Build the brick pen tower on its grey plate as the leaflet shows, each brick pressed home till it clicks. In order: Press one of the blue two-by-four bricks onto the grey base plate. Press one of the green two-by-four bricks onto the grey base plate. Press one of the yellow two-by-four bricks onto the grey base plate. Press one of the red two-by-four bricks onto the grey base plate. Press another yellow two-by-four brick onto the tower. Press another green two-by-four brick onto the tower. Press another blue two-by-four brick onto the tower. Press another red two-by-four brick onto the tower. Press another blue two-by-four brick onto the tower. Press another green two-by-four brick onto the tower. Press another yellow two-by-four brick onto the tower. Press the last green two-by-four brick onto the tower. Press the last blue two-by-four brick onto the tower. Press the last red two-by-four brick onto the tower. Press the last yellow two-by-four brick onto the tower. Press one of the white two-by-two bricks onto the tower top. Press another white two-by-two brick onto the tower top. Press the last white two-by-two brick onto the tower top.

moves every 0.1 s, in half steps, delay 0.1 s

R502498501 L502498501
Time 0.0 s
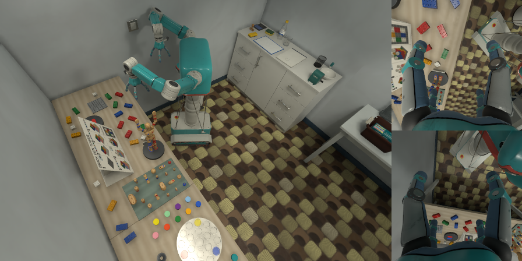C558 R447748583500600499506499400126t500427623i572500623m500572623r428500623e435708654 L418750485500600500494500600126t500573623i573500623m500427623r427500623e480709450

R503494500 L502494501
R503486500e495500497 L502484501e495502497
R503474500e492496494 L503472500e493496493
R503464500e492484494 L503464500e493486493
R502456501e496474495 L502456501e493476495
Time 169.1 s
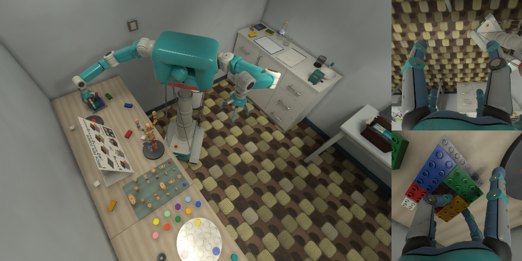C558 R308813509500600500423500436027t500481623i581500620m500521623r425500621e362742554 L568701410500600500402500519126t500573623i573500623m500427623r427500623e616679453

R499482502t500497499m500503499
R500472500t500497500r499500499
R502478501i502500499m500502500r496500498
Rt500498500i508500495r490500495
R499498502t500498500i511500492r486500492
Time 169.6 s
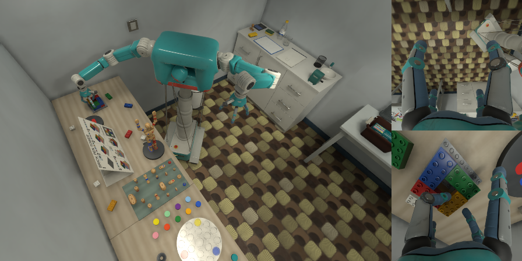C558 R308809509500600500423500436034t500477623i582500619m500525623r423500620e362740556 L568701410500600500402500519126t500573623i573500623m500427623r427500623e616679453

Ri508500494m500501500
Rt500503500i510500492m500496500r487500491
R497498508500498500500m500495500
R493498512
R490498513t500504501m500495500
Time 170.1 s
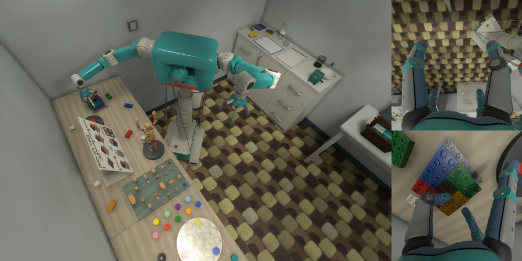C558 R307809510500600500424500435031t500478623i594500610m500522623r405500609e362740556 L568701410500600500402500519126t500573623i573500623m500427623r427500623e616679453

R490498513m500495500
R494498508t500504500m500495500
R498500503t500505500m500495500
R500506500t500506500m500495500
R502512501t500505500m500495500
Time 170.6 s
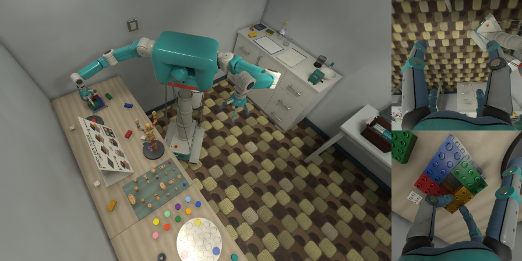C558 R306810512500600500424500435019t500484623i596500609m500516623r404500608e362740556 L568701410500600500402500519126t500573623i573500623m500427623r427500623e616679453

R502514501t500505500m500495500
R503522502t500501499m500495500
R503528502m500495500
R503530502m500495500
R505528504t500513494i499500501m500488493r502500501
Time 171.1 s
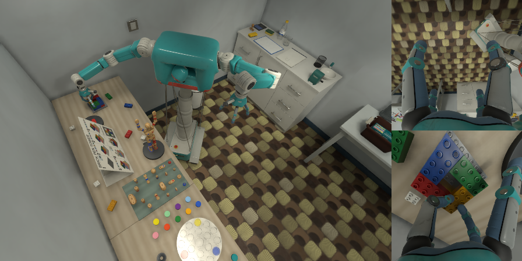C558 R305811512499600499424499435013t500484624i596500608m500511623r404500608e362740554 L569702410500600500402500519126t500573623i573500623m500427623r427500623e616679453

R506528505501500498500t500523488i496500503m500476483r504500503
Rt500530480i494500505m500467471r505500504
Rt500529481i494500505r505500504
Ri495500504r505500504
R505534504i495500504m500467472r505500504
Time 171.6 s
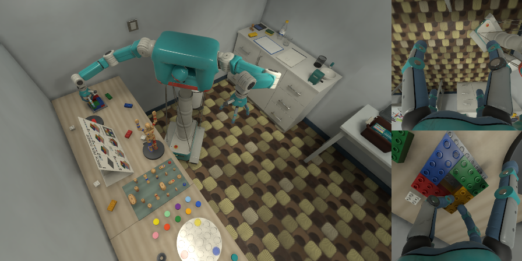C558 R305811512499600500424499435013t500485623i591500613m500511622r409500613e362741554 L569702410500600500402500519126t500573623i573500623m500427623r427500623e616679453

R505538504i494500504r506500504
R505542504
R503546502r506500504
Ri496500502r506500503
R505548504
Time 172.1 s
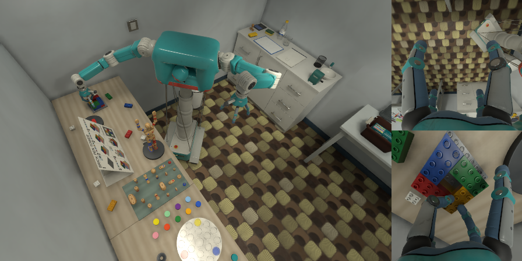C558 R305811512499600500424499435013t500485623i584500618m500511622r416500618e362741553 L570702410499600500402499519126t500573623i573500623m500427623r427500623e616679453

Ri496500502r506500503
Ri496500502r505500503
R505542504t500528482i496500502m500467473r504500502
R505518504t500518488i502500499m500478483r497500499
R505492504t500498497i511500493m500501497r488500493
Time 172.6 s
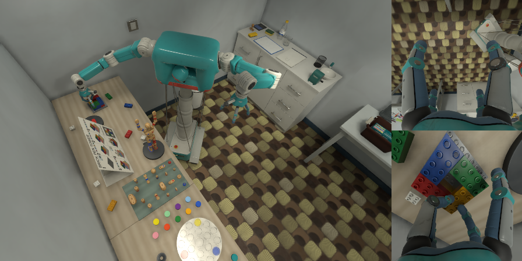C558 R305811512499600500424500435013t500485623i579500620m500511622r424500621e362741553 L569702410500600500402500519126t500573623i573500623m500427623r427500623e616679453

R505476504t500483500m500520501r485500491
R502462501t500481500i511500492m500524501
R500460500499500502500i510500493r490500492
R499464502t500493501m500511501r493500494
R517470521502498501500t500499500
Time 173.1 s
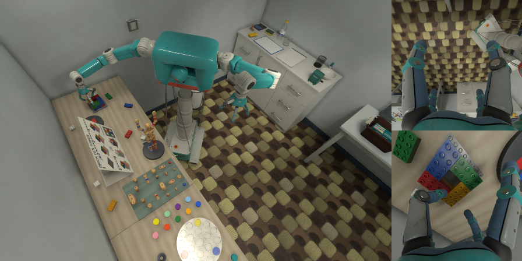C558 R306804512500600500424499435052t500467623i593500611m500532623r408500612e361738557 L568701410500600500402500519126t500573623i573500623m500427623r427500623e616679453

R541474542500496500500
R567494567500494500500
R582516584498492499500m500499500
R587534587500494497500
R580544580500494497500
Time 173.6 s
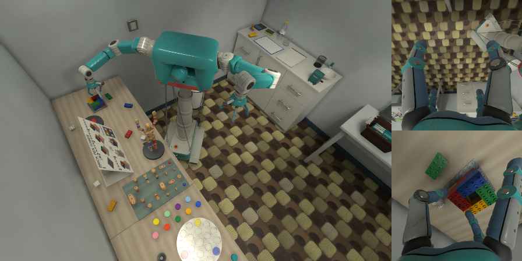C558 R321803528499600500427499431053t500467623i596500609m500534623r404500608e367735578 L568701410500600500402500519126t500573623i573500623m500427623r427500623e616679453

R560546557
R539544535500498500500
R518528516
R504510505
hold
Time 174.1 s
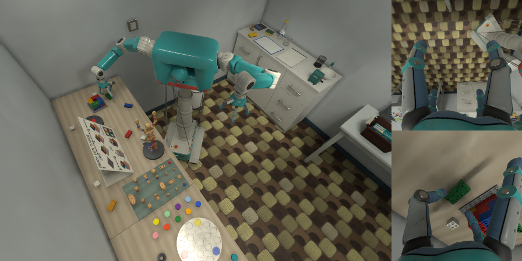C558 R333814539500600500429500430053t500467623i596500609m500533623r404500608e378737591 L568701410500600500402500519126t500573623i573500623m500427623r427500623e616679453

hold
hold
R500524500500498500500t500504500m500495500
R500548500
R500550500500498500500t500504500m500495500
R500540500t500504500m500495500
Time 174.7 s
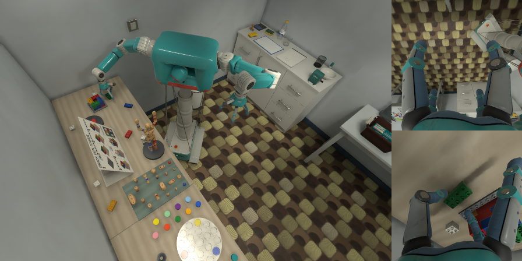C558 R333819539500600500430500429047t500470623i596500609m500530623r404500608e379740589 L568701410500600500402500519126t500573623i573500623m500427623r427500623e616679453

R500524500t500504500m500495500
R500508500t500504500m500495500
Rt500504500m500495500
R502498501t500504500m500495500
Rt500504500m500495500
